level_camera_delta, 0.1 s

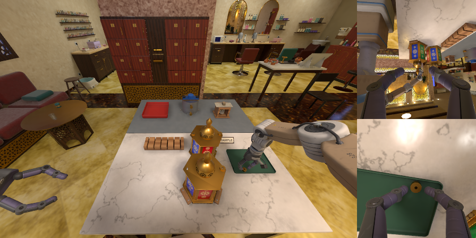R 397 667 368, -3 100 -7, -99 -4 -14, 32, tips 0 -25 145, 0 24 145. L -366 382 149, 79 57 22, -26 0 97, 49, tips 0 33 146, 0 -32 147. Base. Camera 702, 0 63 78, 100 0 0

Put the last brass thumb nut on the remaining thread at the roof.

R500512500500500500478t500513497i500482495 L500500500500500500501t500500500i500499500 B500500500
